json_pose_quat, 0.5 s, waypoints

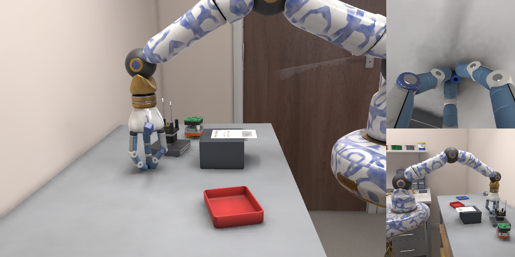R 608 -220 15, -1 1 -100, 84 -55 -1, 10, tips 0 -7 146, 14 8 147, -14 7 147. Base. Camera 699 593 322, -24 -94 -26, -97 26 -4
{"arm": {"position": [0.608, -0.220, 0.015], "rotation": [0.005, -0.880, -0.475, 0.001], "gripper": 0.010, "thumb": [0.000, -0.007, 0.146], "index": [0.014, 0.008, 0.147], "middle": [-0.014, 0.007, 0.147]}, "base": [0.000, 0.000, 0.000]}

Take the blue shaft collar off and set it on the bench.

{"arm": {"position": [0.609, -0.220, 0.015], "rotation": [0.006, -0.878, -0.479, 0.000], "gripper": 0.023, "thumb": [0.000, -0.020, 0.146], "index": [0.018, 0.010, 0.147], "middle": [-0.017, 0.010, 0.147]}}
